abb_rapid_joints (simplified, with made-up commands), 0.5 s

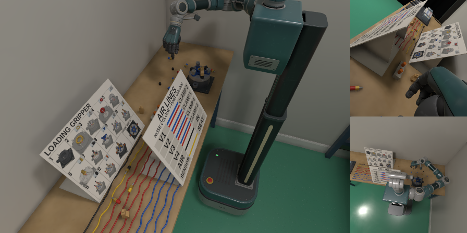R joints 63 54 -68 110 100 -67 -41, 454 -89 231, -1 0 -100, 1 100 0, 20, tips 15 22 124, 15 71 126, 7 44 74, -10 41 66, -22 39 60. Torso joints 812. Base. Camera 95 901 884, 23 -64 -73, -94 -34 0
MoveAbsJ [63.2,54.1,-67.6,109.6,99.6,-66.6,-41.4], v10, fine, tool0;
g_MoveTo 19.9;
Set_thumb [15.2,22.4,124.3];
Set_index [15.4,70.9,125.5];
Set_middle [6.6,43.8,73.7];
Set_ring [-9.8,40.6,65.6];
Set_little [-21.6,38.9,59.5];
Set_torso [811.7];
Set_base [0.0,0.0,0.0];

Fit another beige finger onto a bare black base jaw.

MoveAbsJ [65.4,50.0,-67.5,105.4,95.0,-65.1,-33.1], v100, fine, tool0;
g_MoveTo 20.0;
Set_thumb [15.3,22.4,124.2];
Set_index [15.3,71.0,125.5];
Set_middle [6.6,43.8,73.8];
Set_ring [-9.8,41.0,65.4];
Set_little [-21.4,38.9,59.7];
